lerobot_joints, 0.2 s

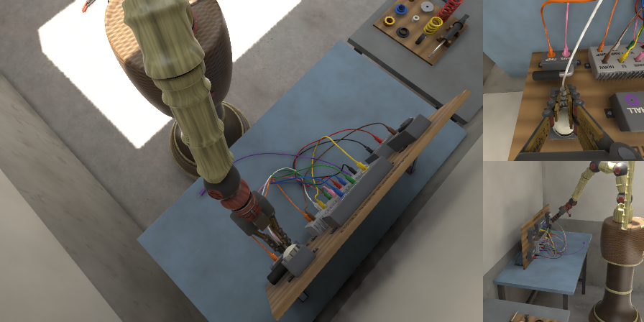R joints 13 15 60 77 -54 -23 34, 728 -74 242, 69 16 -70, -21 98 2, 12. Torso joints 418. Base. Camera 680 -134 1046, -25 12 -96, 55 83 -4
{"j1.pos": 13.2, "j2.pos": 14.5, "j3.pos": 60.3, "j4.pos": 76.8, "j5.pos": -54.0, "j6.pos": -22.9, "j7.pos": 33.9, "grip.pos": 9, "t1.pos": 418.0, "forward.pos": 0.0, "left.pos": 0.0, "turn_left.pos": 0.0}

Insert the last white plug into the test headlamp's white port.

{"j1.pos": 13.5, "j2.pos": 13.3, "j3.pos": 63.5, "j4.pos": 75.1, "j5.pos": -50.3, "j6.pos": -25.2, "j7.pos": 30.5, "grip.pos": 0, "t1.pos": 418.0, "forward.pos": 0.0, "left.pos": 0.0, "turn_left.pos": 0.0}
